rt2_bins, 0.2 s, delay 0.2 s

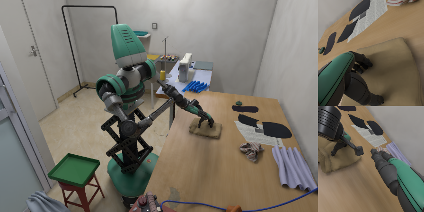R 535 -29 1004, 1 1 -100, 79 61 2, 30, tips 55 104 74, 27 143 97, 5 153 102, -18 145 98, -40 123 85. L 581 191 827, 1 -1 -100, -83 -56 0, 76, tips 15 -1 125, 21 -91 126, 5 -92 125, -12 -86 121, -28 -88 109. Base. Camera 853 -1048 1731, -41 76 -51, 88 47 -1

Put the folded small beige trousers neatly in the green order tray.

0 127 131 128 128 128 131 177 128 128 128 128 128 128 128 128 128 128 128 128 128 128 128 126 130 128 128 128 137 53 128 128 128 128 128 128 128 128 128 128 128 128 128 128 128 128 128 128
